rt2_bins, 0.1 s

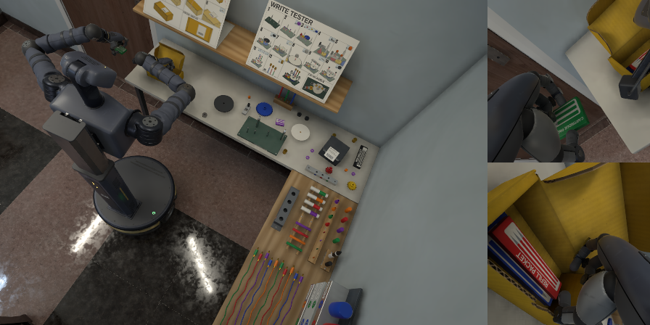R 573 -19 849, 0 -53 -85, 100 -2 2, 18, tips 17 23 107, 17 69 108, 6 44 66, -10 42 58, -21 41 53. L 502 234 963, 0 0 -100, -99 17 0, 22, tips 16 -22 107, 17 -72 107, 6 -45 63, -10 -42 56, -22 -42 51. Base. Camera -444 -734 2324, 42 7 -90, 40 -91 12

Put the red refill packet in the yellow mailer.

0 128 128 135 128 128 128 206 128 128 128 128 128 128 128 128 128 128 128 128 128 128 128 128 128 128 128 128 128 238 128 128 128 128 128 128 128 128 128 128 128 128 128 128 128 128 128 128
